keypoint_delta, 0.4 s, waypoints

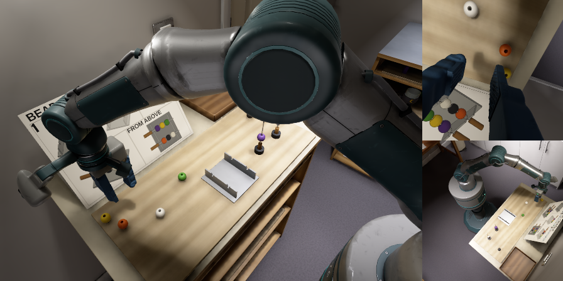R -247 545 360, 1 100 0, -64 1 -77, 38. Camera 661, -1 71 71, 100 2 0

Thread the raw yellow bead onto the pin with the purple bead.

R445545467503501495491500507
